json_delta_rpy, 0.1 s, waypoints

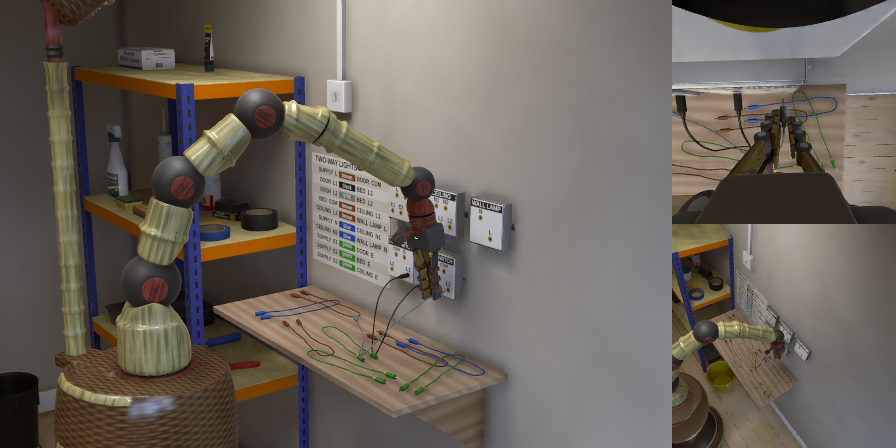R 586 -393 170, 18 -7 -98, -34 -94 0, 10. Base. Camera -1266 -1382 854, 80 55 -24, 57 -82 0

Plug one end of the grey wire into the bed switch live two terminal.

{"arm": {"position": {"x": 3.9, "y": -1.6, "z": 0.0}, "rotation": {"roll": 0.1, "pitch": 0.1, "yaw": -0.1}, "grip": 0.00}, "base": {"forward": 0.5, "left": -1.0, "turn_left": 0.0}}
